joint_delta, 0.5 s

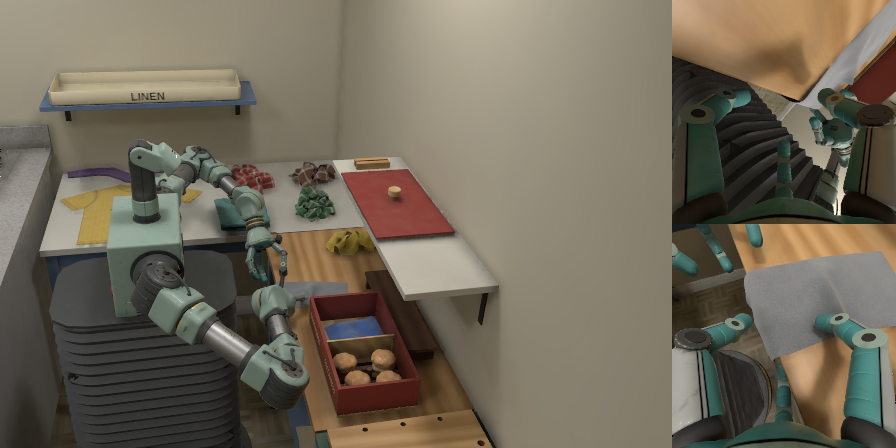R joints 64 41 -84 138 -155 59 -41, 386 18 5, 30 74 -60, 69 -61 -40, 79, tips 0 -48 146, 41 24 146, -41 24 147. L joints 84 75 -100 135 -93 42 20, 355 171 15, 15 -71 -69, 92 -16 36, 85, tips 0 51 147, 44 -25 147, -44 -25 147. Torso joints 209. Base. Camera 127 -1540 1156, 22 85 -49, 97 -22 4

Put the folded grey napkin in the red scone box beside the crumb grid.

R500459500491473532512501t500500500i500500500m500500500 L500500500500500500500501t500500500i499499500m500500500 B500500500
